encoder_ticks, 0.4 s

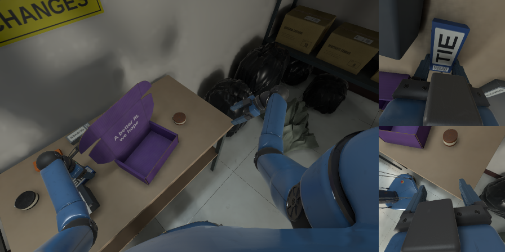R joints 36 31 69 45 -108 -93, 572 -388 167, 25 65 -72, 93 -36 0, 83. L joints 25 18 75 11 -90 107, 532 380 24, 13 -14 -98, 75 66 0, 54. Torso joints 732. Base. Camera 101 -20 848, 56 -16 -81, -27 -96 0
2458,2404,2837,2562,820,990,83,2331,2253,2904,2168,1024,3266,54,732,0,0,2048

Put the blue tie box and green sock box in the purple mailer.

2458,2403,2838,2561,820,991,83,2350,2253,3008,2200,925,3231,50,732,0,0,2048
